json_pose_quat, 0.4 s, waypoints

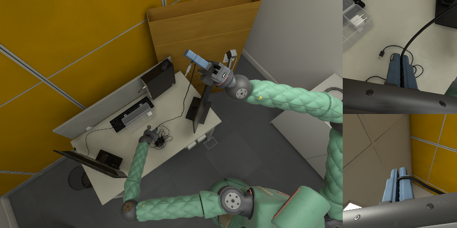R 473 535 1301, 14 81 57, 52 43 -74, 3. L 475 812 202, 63 -15 -76, -23 -97 0, 3. Camera 108 476 1830, 31 14 -94, 19 -98 -8
{"right": {"position": [0.473, 0.535, 1.301], "rotation": [0.843, -0.459, -0.068, -0.272], "gripper": 0.003}, "left": {"position": [0.475, 0.812, 0.202], "rotation": [0.041, 0.932, -0.108, 0.343], "gripper": 0.003}}

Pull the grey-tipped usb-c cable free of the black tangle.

{"right": {"position": [0.473, 0.536, 1.301], "gripper": 0.000}, "left": {"position": [0.483, 0.812, 0.206], "rotation": [0.056, 0.882, -0.110, 0.455], "gripper": 0.000}}
